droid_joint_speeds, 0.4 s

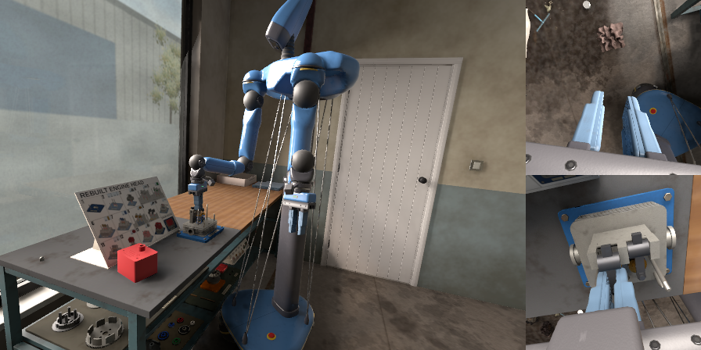R joints -15 0 101 4 -103 66, 412 -113 138, -5 5 -100, -77 -63 0, 8. L joints 51 -8 125 -1 -107 144, 286 471 226, 10 14 -98, 26 -96 -11, 24. Torso joints 834. Base. Camera 811 1035 527, -55 -82 -17, -84 54 8

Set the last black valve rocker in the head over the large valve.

[0.00, 0.00, -0.11, 0.00, 0.11, -0.01, 1.00, 0.00, 0.00, 0.00, 0.00, 0.00, 0.00, 0.74, 0.000, 0.000, 0.000, 0.000]
